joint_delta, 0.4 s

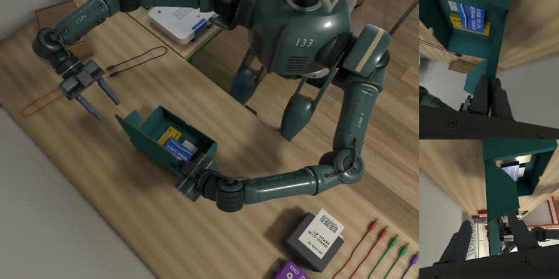R joints 97 57 -80 66 -46 87 -75, 548 -300 1004, 13 76 -63, -99 7 -12, 54. L joints 83 17 -71 64 -58 65 -55, 564 -63 948, -5 -84 -53, 100 -6 0, 7. Torso joints 253. Base. Camera 701 158 1725, -30 -22 -93, -55 83 -2

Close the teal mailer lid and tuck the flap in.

R608439479501395465531497 L502500500500500501502493 T498 B500500500
